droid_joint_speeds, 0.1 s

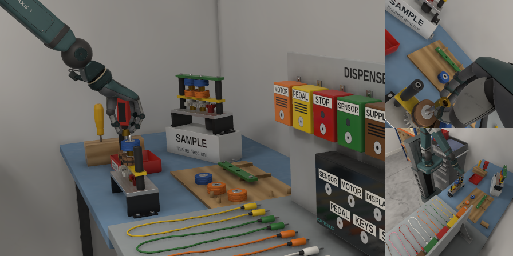R joints -3 3 133 7 0, 503 36 1009, 0 0 -100, 100 4 0, 15, tips 15 30 124, 21 60 125, 4 60 125. Torso joints 625. Base. Camera 59 -1483 1320, 38 90 -20, 92 -40 -6

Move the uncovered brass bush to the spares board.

[-0.05, 0.17, -0.47, 0.29, 0.01, 1.00, 0.000, 0.017, -0.001, 0.000, -0.012, -0.001, 0.000, 0.000, 0.000, 0.000, 0.000, 0.000, 0.00]
